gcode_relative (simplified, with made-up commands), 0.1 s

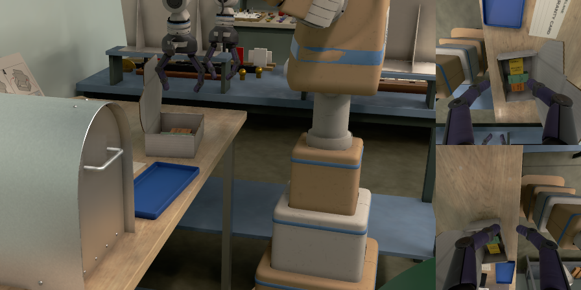R 358 -129 175, 0 14 -99, -100 0 0, 28, tips 0 -23 146, 0 22 147. L 387 149 200, 1 -13 -99, 99 11 0, 65, tips 0 41 146, 0 -41 147. Base. Camera -149 1602 580, 27 -90 -33, -96 -29 2

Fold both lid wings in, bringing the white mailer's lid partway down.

T1 G91 G1 X-0.2 Y0.6 Z0.1 A0.0 B0.0 C0.0 S27.6
T2 G91 G1 X-0.2 Y0.6 Z0.0 A0.0 B0.0 C0.0 S64.9
M100 (base) -0.4 -0.8 2.3
